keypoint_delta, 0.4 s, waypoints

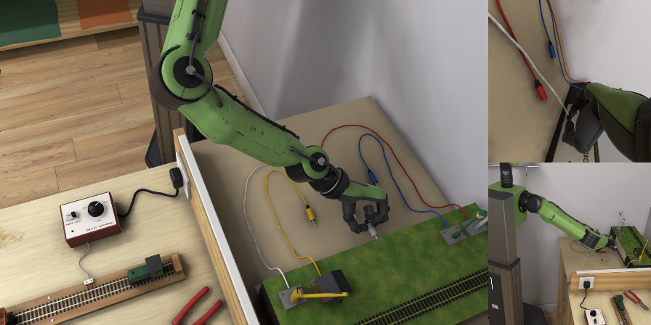R 327 801 373, 35 70 -62, 91 -10 39, 2, tips 17 34 106, 19 57 108, 6 45 64, -10 43 56. Base. Camera 841, 6 83 55, 100 -7 0

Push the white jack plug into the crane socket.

R500501489513499504504498500t500502499i501496498m500500500r500500499 B500500500
